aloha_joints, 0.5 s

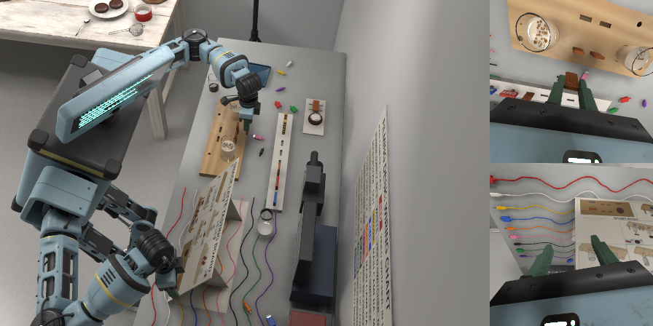R joints 86 76 -38 129 93 -106 34, 390 -366 235, 13 2 -99, -25 97 -1, 72. L joints 105 58 -76 106 85 -96 47, 495 318 141, 0 0 -100, 0 100 0, 26. Torso joints 403. Base. Camera 629 -853 1492, -7 59 -80, 99 15 2
[1.838, 1.013, -1.326, 1.844, 1.482, -1.669, 0.817, 0.24, 1.498, 1.332, -0.658, 2.243, 1.627, -1.843, 0.597, 0.65, 0.403, 0.000, 0.000, 0.000]

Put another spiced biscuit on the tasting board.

[1.691, 1.356, -1.319, 2.178, 1.462, -1.543, 0.809, 0.23, 1.499, 1.330, -0.659, 2.241, 1.625, -1.844, 0.596, 0.65, 0.403, 0.000, 0.000, 0.000]
